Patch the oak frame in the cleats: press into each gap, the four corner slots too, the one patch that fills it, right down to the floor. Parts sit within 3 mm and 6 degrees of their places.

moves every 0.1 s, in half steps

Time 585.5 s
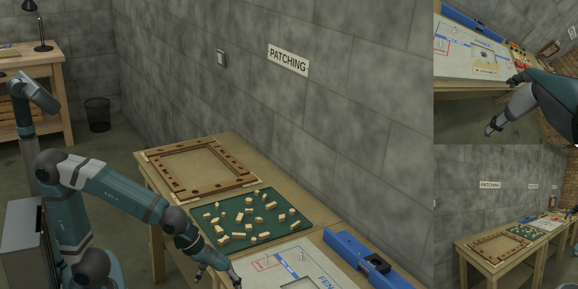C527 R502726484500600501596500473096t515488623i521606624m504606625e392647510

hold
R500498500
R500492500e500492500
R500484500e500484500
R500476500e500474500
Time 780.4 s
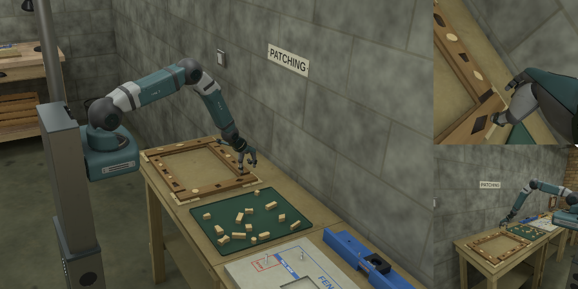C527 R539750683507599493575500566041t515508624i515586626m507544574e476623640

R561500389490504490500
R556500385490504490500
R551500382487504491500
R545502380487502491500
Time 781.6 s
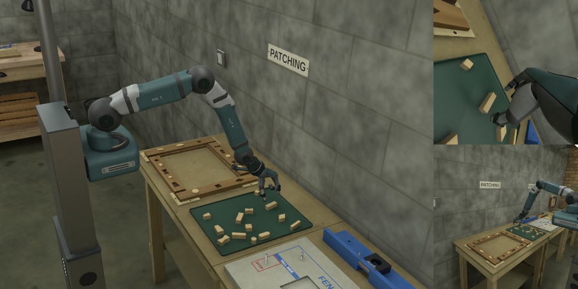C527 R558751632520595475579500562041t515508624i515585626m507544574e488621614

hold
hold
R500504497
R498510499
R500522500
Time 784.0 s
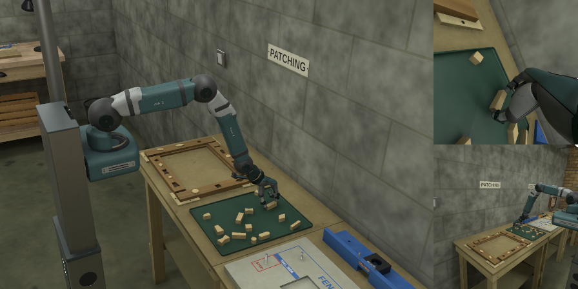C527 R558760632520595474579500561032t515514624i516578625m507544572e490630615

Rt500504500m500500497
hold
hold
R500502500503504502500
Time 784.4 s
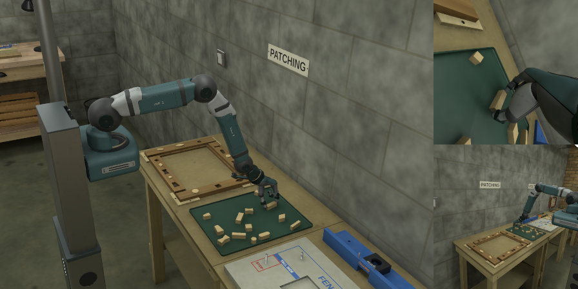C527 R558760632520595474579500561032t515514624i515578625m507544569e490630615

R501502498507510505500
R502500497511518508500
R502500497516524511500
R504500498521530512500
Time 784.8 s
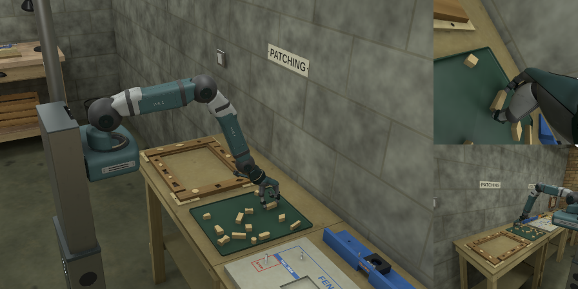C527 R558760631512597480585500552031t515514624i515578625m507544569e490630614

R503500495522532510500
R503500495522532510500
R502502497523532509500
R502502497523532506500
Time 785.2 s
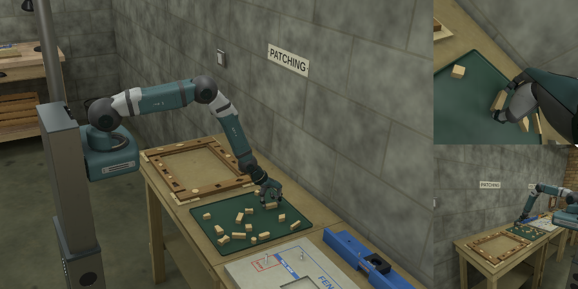C527 R558760631502600494595500531031t515514624i515578625m507544569e490630612

R501500496523532506500
R499500494524532504500
R500502493522532503500
R500502493523532502500
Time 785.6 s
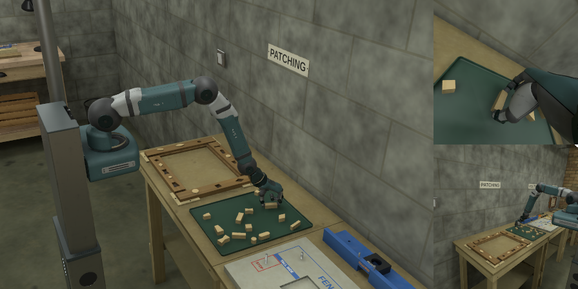C527 R558760631499600508599500511031t515514624i515578625m507544569e491630611

R501500496522530500500
R500500497517522500500
R500500497511514498500
R498494499
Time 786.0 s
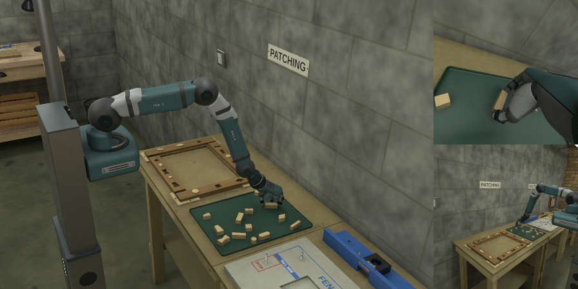C527 R558760631502597522600500491031t515514624i515578625m507544569e491630610

R500486500
R500474500500500500500
R500470500
R500478500
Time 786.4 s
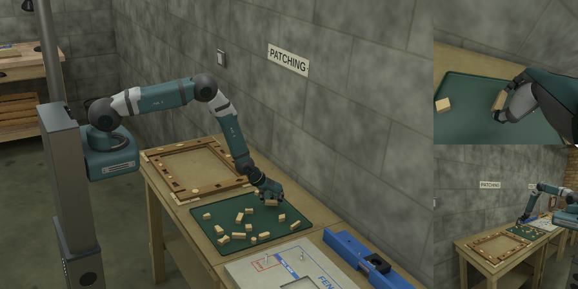C527 R558756631503597523600500490031t515514624i515578625m507544569e490626610

hold
hold
hold
R499484516500496500500
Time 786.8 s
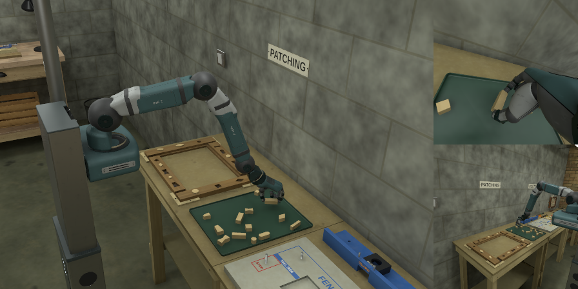C527 R558755631502597523600500490031t515514624i515578625m507544569e490626610

R496470534499492502500
R490470564497484500500
R483482588494478501500
R476492608494474501500
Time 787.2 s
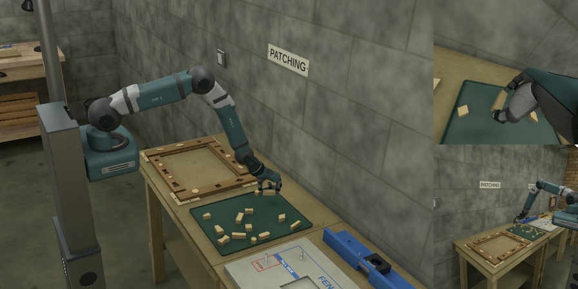C527 R556750642500598521600500500031t515514624i515578625m507544569e488622616

R470498616496472499500
R464500619496470499500
R459500618496470499500
R455498617496470499500
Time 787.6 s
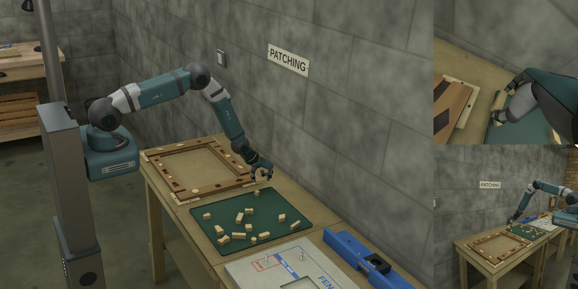C527 R549750665496599517598500521031t515514624i515578625m507544569e483623628

R453498613496472499500
R451500605496474499500
R454502590497476498500
R465508561498484499500
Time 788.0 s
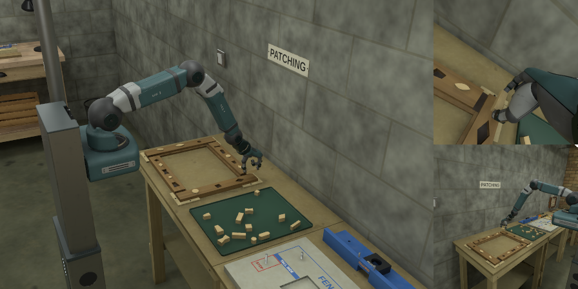C527 R540750686494599512592500539031t515514624i515578625m507544569e478624639

R480512535500492500500
R491514516500496500500
R497512505
R499506502
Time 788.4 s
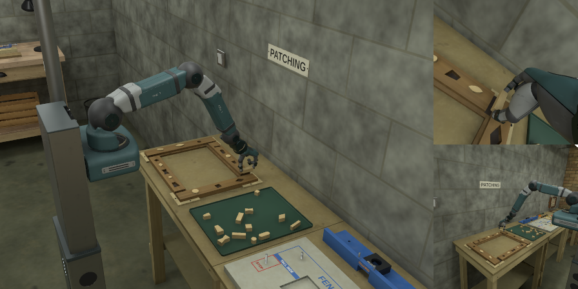C527 R537752690494599511590500543031t515514624i515578625m507544569e477627641

hold
R500500500
hold
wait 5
R498504503
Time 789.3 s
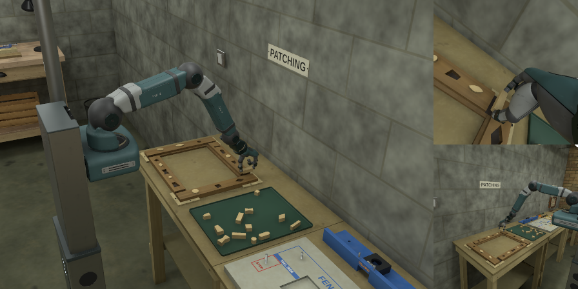C527 R537753690494599512590500543031t515514624i515578625m507544569e477627641

R495510507
R495512507
R498512503
R500510500
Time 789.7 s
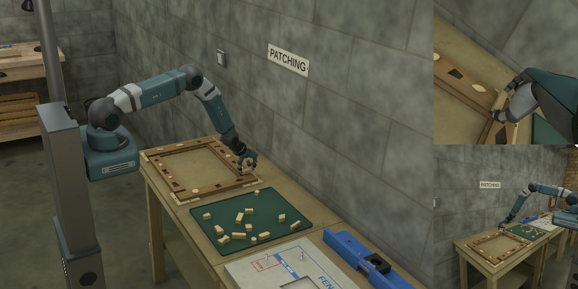C527 R537755692494599512590500543031t515514624i515578625m507544569e477629642

R501508498
hold
R498502499
hold
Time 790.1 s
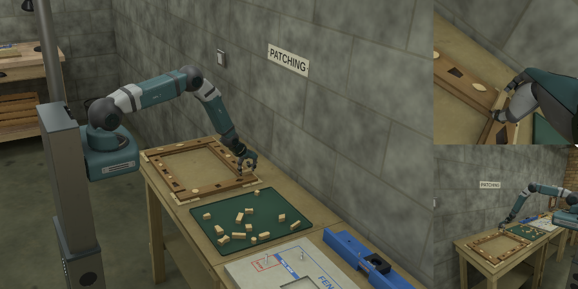C527 R537756691494599512590500543031t515514624i515578625m507544569e477630642

R500502500
hold
hold
R500500500
hold
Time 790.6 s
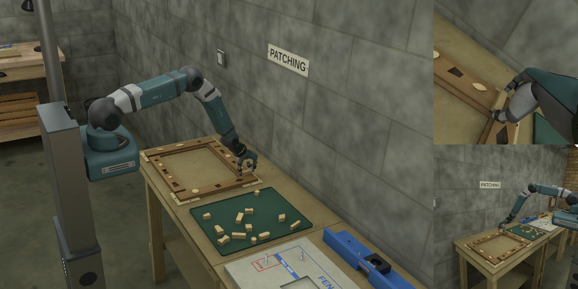C527 R537756691494599512590500543031t515514624i515578625m507544569e477630642

hold
hold
hold
R500502500
R500506500
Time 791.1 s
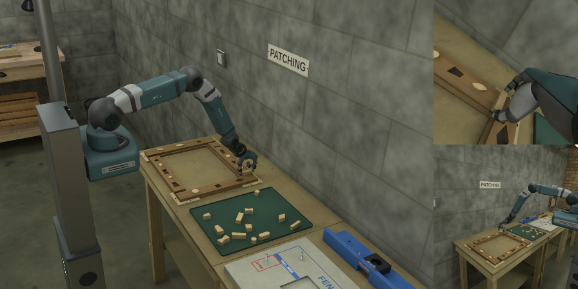C527 R537757691494599512590500543031t515514624i515578625m507544569e477630642

hold
hold
hold
hold
hold
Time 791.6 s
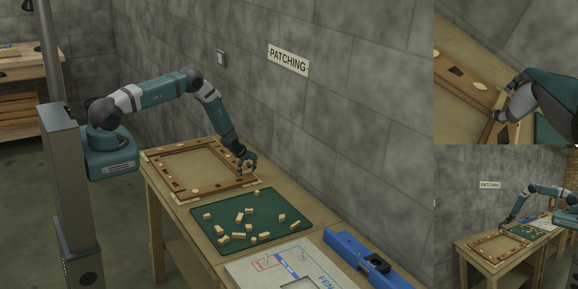C527 R537757691494599512590500543031t515514624i515578625m507544569e477631642

Rt500502500i500498500
Rt500501500i500500501
Rt500498500i500502500
Rt500496500i500504500
Rt500492500i500508499m500500501
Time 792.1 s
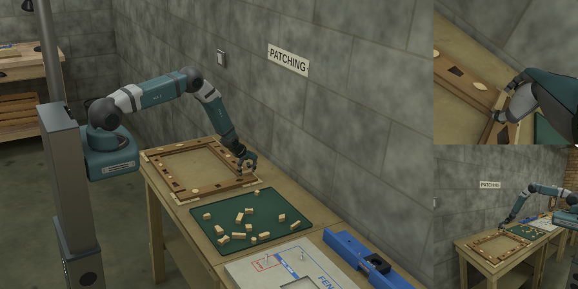C527 R537757691494599512590500543033t515513624i515579626m507544569e477631642

Rt500494500m500500503
Rt500497500i500504500m500500504
Rm500500504
hold
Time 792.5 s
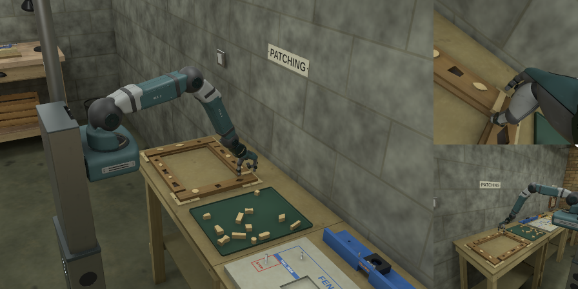C527 R537757691494599512590500543043t515507624i515587625m507543573e477631642

hold
R500498500
R500496500
R500488500
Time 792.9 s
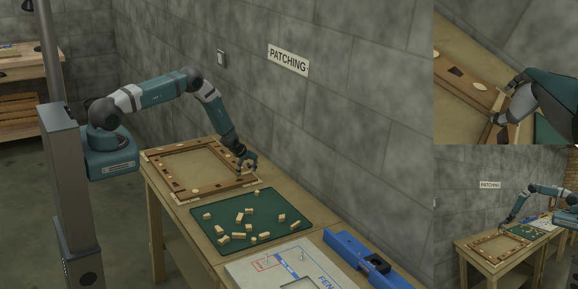C527 R537757691494599512590500543043t515507624i515586626m507544574e477631642

R498478499
R489478495500498500500
R470488487
R458496483
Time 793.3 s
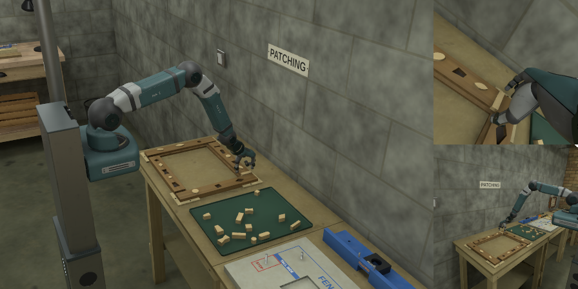C527 R533753690494599512590500544043t515507624i515586626m507544574e476626642

R457500482500498500500
R469504485
R486510492
R497514498
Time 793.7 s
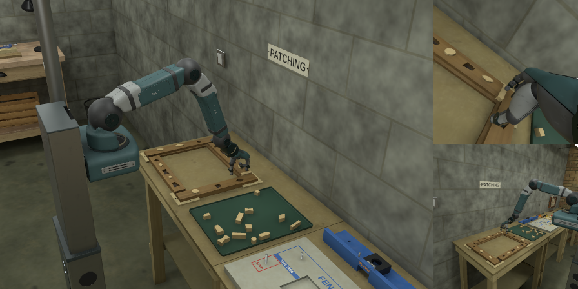C527 R528755687494599512590500545043t515507624i515586626m507544574e475623642

R500514500
R500512500
hold
hold
hold
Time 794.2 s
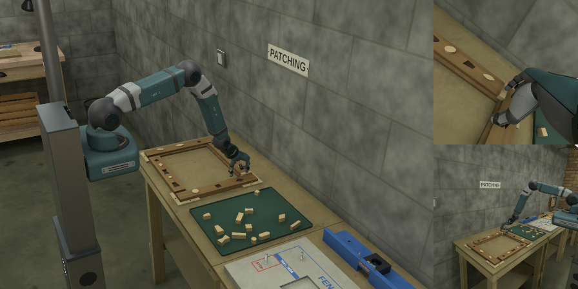C527 R528756687494599512590500545043t515507624i515586626m507544574e476625642

R501488498t500506500i500495500
R502472490500502500500t500501500i500499500
R511466466500506500500t501504500i501497500m500500498
R518470442500512500500t501504500i501497500m500500497
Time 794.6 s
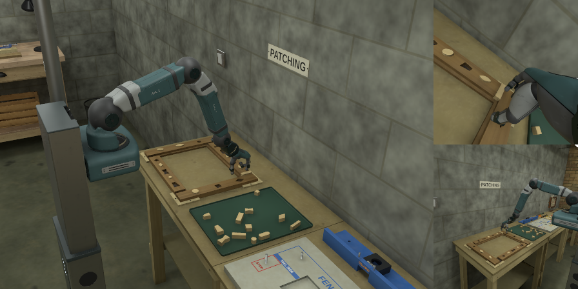C527 R529752684495599512590500543039t515510624i515584626m507544574e476621640

R525482415499516502500i500496500m500500501
R529494396499518502500t500504500i499495500
R527500385498520499500t500503500i500495500
R521500383498520499500t500503500i500495500
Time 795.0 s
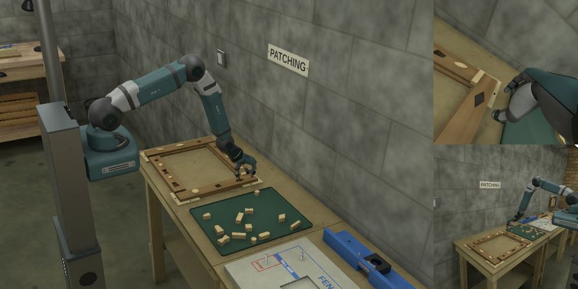C527 R533750668496599512594500533032t515514624i515579626m507543574e480617631

R516500382498522499500t500504500
R512500384497522500500i500495500m500500499
R507502385497520500500t500502500i500499500m499500500
R501504386498520499500i500501500
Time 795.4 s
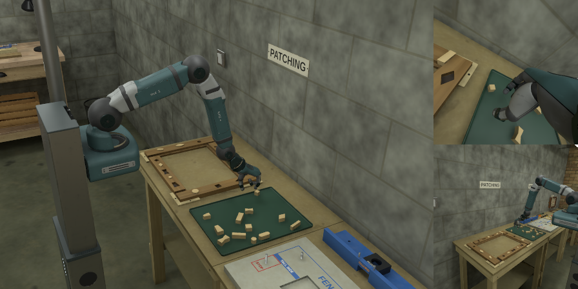C527 R536750642498599512599500517025t515518624i515573626m506544574e484614619

R498504391498520499500
R495502402500518500500
R494502425499514502500
R494502452499510502500
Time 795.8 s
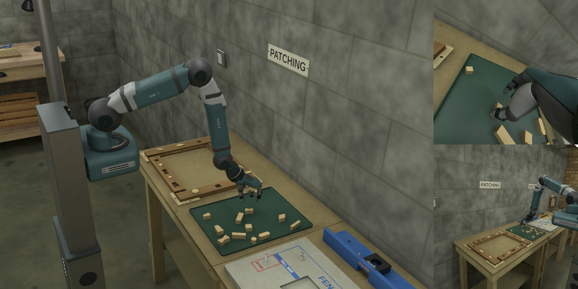C527 R535750623500599511600500504026t515518624i515575626m506544574e486613608

R497500476
hold
hold
R501500498
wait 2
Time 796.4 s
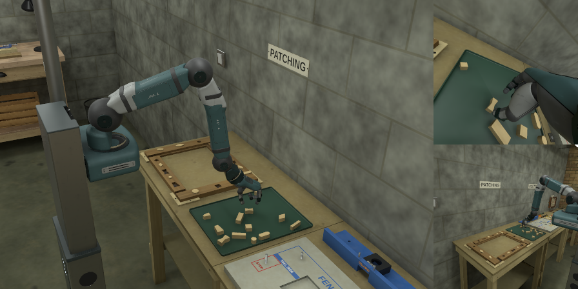C527 R535750620499599511600500502026t515518624i515576626m506544574e486613606

hold
R499504504500498500500
R499510509
R500522507
R500530503
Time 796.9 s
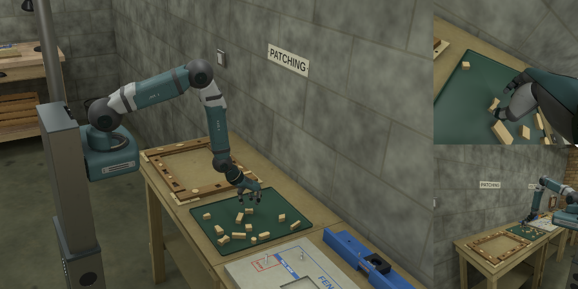C527 R535753621499599511600500503026t515518624i515576626m506544574e487615607

R499534502
R500532500
R500524500
R498516499
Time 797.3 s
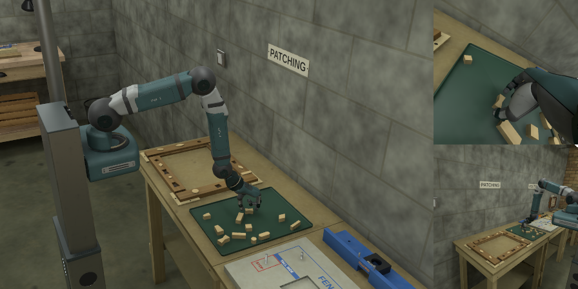C527 R535759621499599511600500503026t515518624i515576626m506544574e489621608

R500508500
hold
R500500500
hold
Rt500505500i500494500
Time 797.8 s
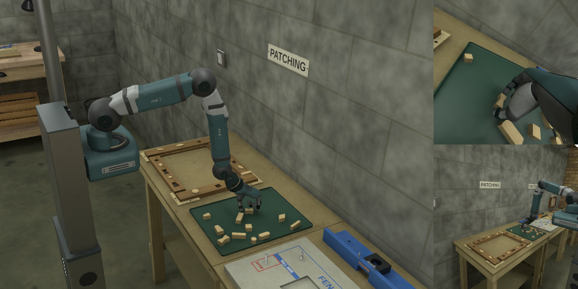C527 R535760621499599511600500503026t515518624i515575626m506543574e489622608

hold
Ri500494500
Rt500504500i500494500
Rt500504500i500494500
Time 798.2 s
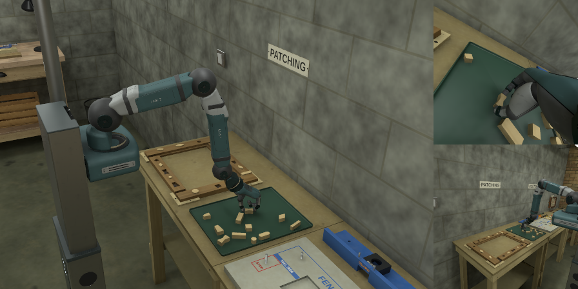C527 R535760621499599511600500503017t515523625i516569626m506543574e489622608

Rt500504500i500494500
Rt500503499i500496498m500500499
Ri500496498m501500497
Rt500504499
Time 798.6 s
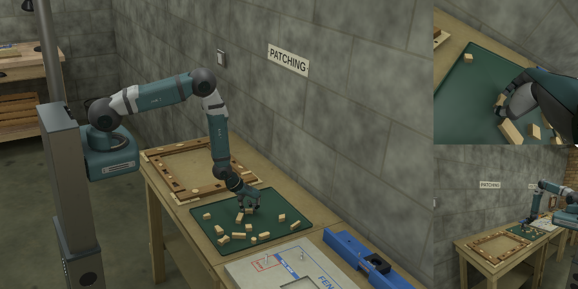C527 R535760621499599511600500503017t515523624i515567625m506544572e489622608

Rm500500497
Rm500500497
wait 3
R500500500503502500500
R500502500506506499500
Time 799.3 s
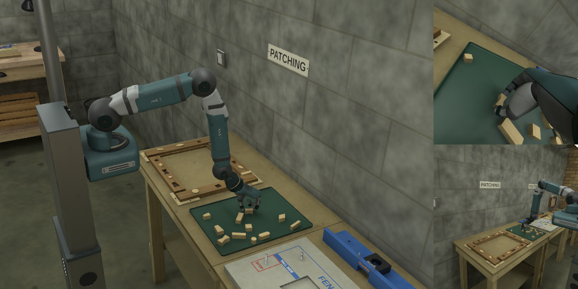C527 R535760621500599512600500502017t515524624i515567625m507544569e489622608

R500502497510514500500
R498502496514520500500
R498502496518524498500
R498502496519524497500
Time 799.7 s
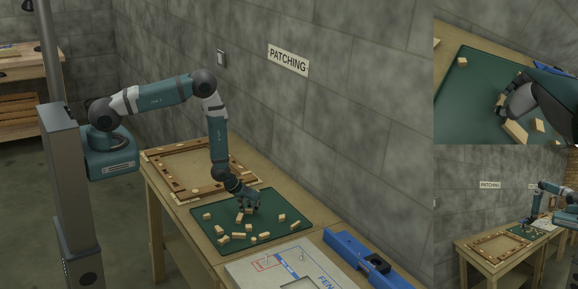C527 R535760621502598521599500490017t515524624i515567625m507544569e490623607

R498502496519524497500
R498502496519524497500
R498502496521526495500
R498502496522524493500
